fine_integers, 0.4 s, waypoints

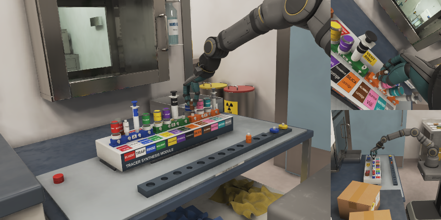R 654 -105 914, 0 0 -100, 100 0 0, 8, tips 13 29 104, 19 51 105, 5 48 105. Base. Camera -69 567 1145, 77 -59 -25, -62 -78 -7
65406,-10519,91393,-22247,-22153,-39,767,1344,2910,10411,1936,5094,10517,517,4778,10496,0,0,0

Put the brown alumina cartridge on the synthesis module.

65373,-10522,90042,-22254,-22152,-40,0,1477,4465,9835,1752,4000,10101,497,4121,10193,-9,16,0
